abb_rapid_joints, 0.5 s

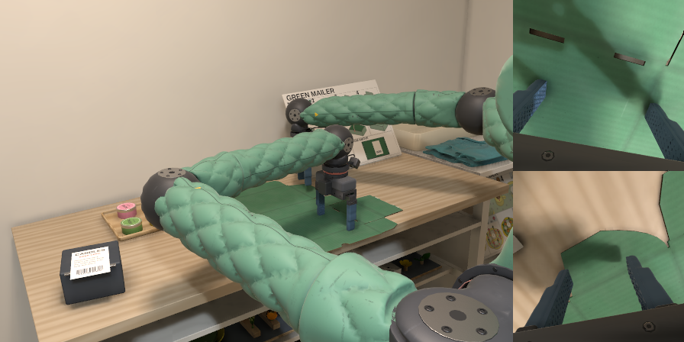R joints 102 28 -106 63 -74 88 -39, 990 -223 36, -7 0 -100, -95 30 7, 60. L joints 95 14 -92 94 94 -89 -10, 742 -143 15, 0 1 -100, -100 -1 0, 110. Torso joints 464. Base. Camera -189 614 566, 82 -46 -33, -51 -86 -5
T_ROB_R: MoveAbsJ [101.8,27.9,-106.2,63.1,-74.2,88.3,-39.3], vmax, fine, tool0;
T_ROB_R: g_MoveTo 60.4;
T_ROB_L: MoveAbsJ [94.9,14.3,-92.1,93.7,94.0,-89.1,-10.0], vmax, fine, tool0;
T_ROB_L: g_MoveTo 109.9;
Set_torso [464.2];
Set_base [0.0,0.0,0.0];

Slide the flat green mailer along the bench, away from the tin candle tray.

T_ROB_R: MoveAbsJ [101.9,27.9,-106.2,63.1,-74.1,88.4,-39.3], vmax, fine, tool0;
T_ROB_L: MoveAbsJ [94.9,14.2,-92.9,95.0,94.0,-87.9,-7.5], vmax, fine, tool0;
T_ROB_L: g_MoveTo 110.0;
Set_torso [463.0];
